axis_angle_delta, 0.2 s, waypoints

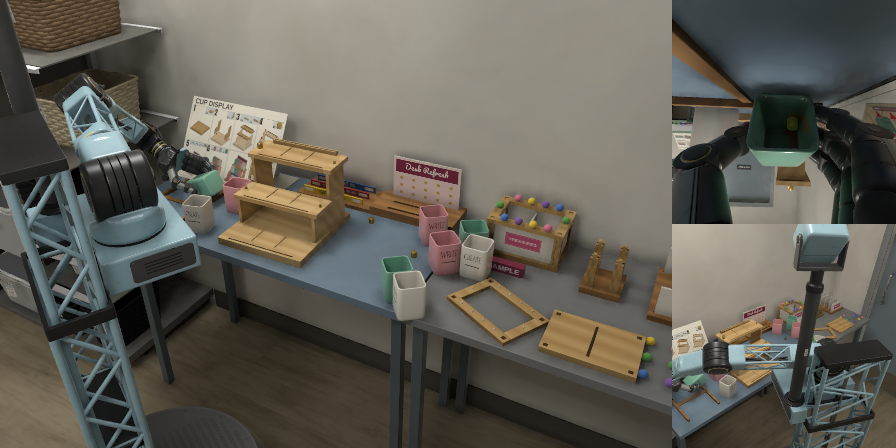R 420 604 56, 41 -77 -48, 88 47 1, 66, tips 0 -47 176, 30 42 178, 0 42 178, -30 42 178. Base. Camera -137 -1249 1020, 43 74 -52, 85 -52 -3

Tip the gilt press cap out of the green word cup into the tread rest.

position: -0.1 0.1 0.1; rotation: -0.92 -0.40 0.00 1.1; gripper: 5.1; thumb: 0.0 2.5 -0.5; index: 0.0 -1.4 -0.2; middle: 0.0 -1.4 -0.2; ring: 0.0 -1.5 -0.2
base: 0.0 0.0 0.0
